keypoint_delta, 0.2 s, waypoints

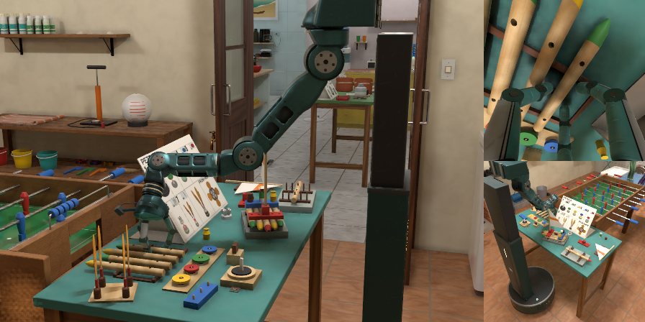R -265 639 1583, 1 100 0, 30 0 95, 44, tips 0 -30 153, 26 15 152, -26 15 152. Base. Camera 668, 0 23 97, 100 1 0

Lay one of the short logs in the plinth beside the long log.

R500500500501501504499501496t500500500i500500500m500499500 B500500500
